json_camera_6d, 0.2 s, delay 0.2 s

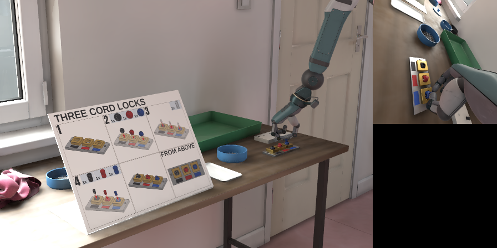R 352 59 1799, 16 94 30, -98 11 15, 0, tips 17 34 106, 19 53 108, 7 43 71. Base. Camera 563, 0 -96 -27
{"arm": {"position": [0.352, 0.059, 1.799], "rotation": [-0.106, 0.320, -0.942, -0.982, 0.115, 0.149], "gripper": 0.000, "thumb": [0.017, 0.034, 0.106], "index": [0.019, 0.053, 0.108], "middle": [0.007, 0.043, 0.071]}, "base": [0.000, 0.000, 0.000]}

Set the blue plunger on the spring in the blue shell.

{"arm": {"position": [0.353, 0.060, 1.798], "rotation": [-0.029, 0.380, -0.925, -0.998, 0.037, 0.046], "gripper": 0.000, "thumb": [0.017, 0.036, 0.105], "index": [0.019, 0.051, 0.107], "middle": [0.007, 0.043, 0.071]}, "base": [0.000, 0.000, -0.001]}
